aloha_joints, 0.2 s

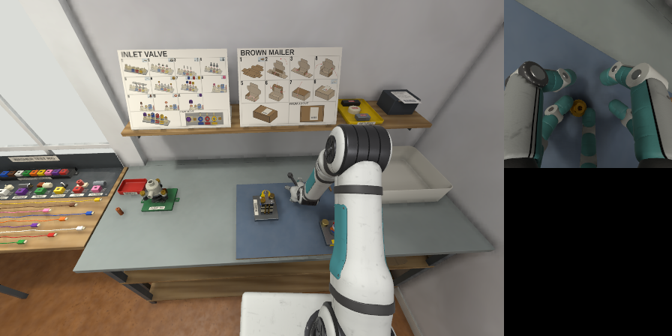R joints 3 44 117 2 -24 107, 674 -34 44, 68 -5 -73, -29 -94 -21, 50, tips 0 -35 147, 34 -11 146, 21 29 146, -15 23 151, -26 -9 151. Torso joints 758. Base. Camera 24 188 857, 71 1 -71, 2 -100 0
[0.052, 0.775, 2.037, 0.027, -0.420, 1.867, 0.31, 0.000, -0.035, 0.147, 0.034, -0.011, 0.146, 0.021, 0.029, 0.146, -0.015, 0.023, 0.151, -0.026, -0.009, 0.151, 0.758, 0.000, 0.000, 0.000]

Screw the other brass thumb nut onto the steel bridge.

[0.052, 0.775, 2.037, 0.027, -0.419, 1.867, 0.29, 0.000, -0.036, 0.147, 0.034, -0.011, 0.146, 0.022, 0.029, 0.146, -0.017, 0.016, 0.150, -0.023, -0.003, 0.151, 0.758, 0.000, 0.000, 0.000]
